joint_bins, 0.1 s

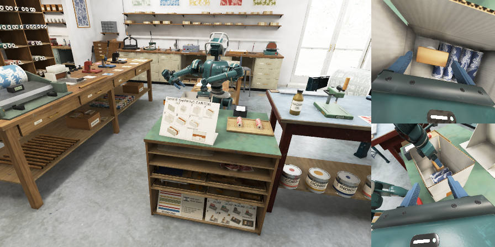R joints 64 45 -47 87 -61 77 -55, 513 -127 239, 0 87 -50, 100 0 -1, 70. L joints 106 24 -114 96 -98 72 93, 530 110 112, 32 12 -94, 33 -94 -1, 98. Torso joints 374. Base. Camera 2136 871 786, -78 -45 -44, -51 86 1

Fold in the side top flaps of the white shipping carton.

128 128 128 128 128 128 128 162 135 129 133 129 135 136 124 227 128 128 128 128
